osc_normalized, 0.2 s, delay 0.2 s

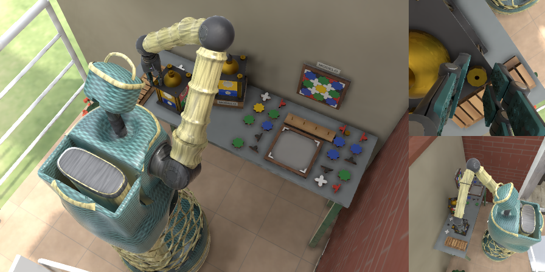R 448 160 193, 0 0 -100, -57 82 0, 28. Base. Camera -401 -694 1678, 40 29 -87, 49 -87 -6

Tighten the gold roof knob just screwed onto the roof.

[0.001, -0.002, -0.010, 0.000, 0.000, 0.084, 0.70, 0.000, 0.000, 0.000]
